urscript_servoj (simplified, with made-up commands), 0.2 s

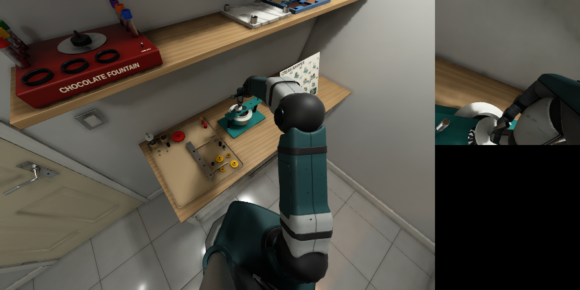R joints -31 46 75 22 -1, 659 371 179, 0 -1 -100, 85 52 0, 0, tips 17 36 124, 18 55 125, 6 45 63. Torso joints 704. Base. Head 26 58. Camera 3 203 782, 48 23 -85, 43 -90 0
servoj([-0.5337, 0.7947, 1.3169, 0.3877, -0.0181])
rq_move(255)
set_thumb([0.017, 0.036, 0.124])
set_index([0.018, 0.055, 0.125])
set_middle([0.006, 0.045, 0.063])
set_torso([0.704])
set_base([0.000, 0.000, 0.0000])
set_head([0.4457, 1.0117])

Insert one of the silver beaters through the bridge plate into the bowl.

servoj([-0.5342, 0.8083, 1.3217, 0.3678, -0.0177])
rq_move(254)
set_thumb([0.019, 0.050, 0.119])
set_index([0.019, 0.041, 0.119])
set_middle([0.006, 0.045, 0.062])
set_base([0.000, 0.000, 0.0001])
set_head([0.4438, 1.0113])
